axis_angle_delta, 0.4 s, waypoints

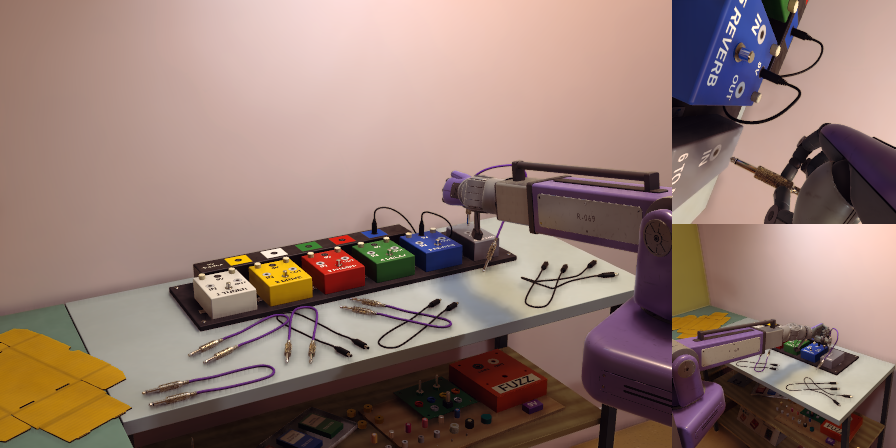R 695 -399 141, 9 -93 -35, 100 9 1, 0, tips 19 37 104, 20 58 104, 7 32 70, -8 29 64, -17 31 56. Base. Camera -338 1301 797, 61 -72 -34, -77 -64 -2

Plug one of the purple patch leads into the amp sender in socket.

position: 0.2 -0.3 -0.5; rotation: 0.76 0.43 0.48 1.4; thumb: 0.0 0.6 -0.4; index: 0.1 -0.8 -0.5; middle: 0.0 0.0 0.1; ring: 0.0 0.0 -0.1; little: 0.1 0.0 0.1
base: 0.0 0.0 0.0
